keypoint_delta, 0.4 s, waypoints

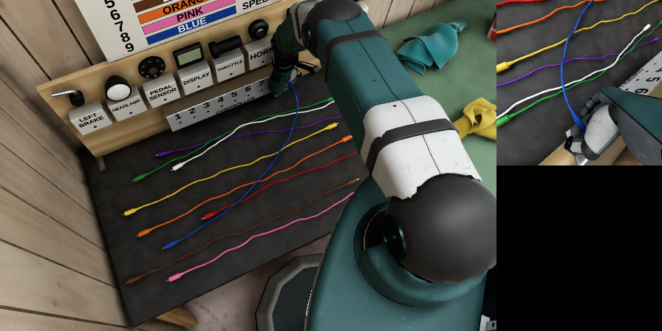R 92 929 738, 44 73 52, -66 66 -36, 12, tips 19 28 107, 18 66 107, 7 44 68. Base. Camera 990, -4 90 44, 100 4 0

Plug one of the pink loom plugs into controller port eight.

R504467457502496503496502500t500499500i500501500m500500505 B500500500
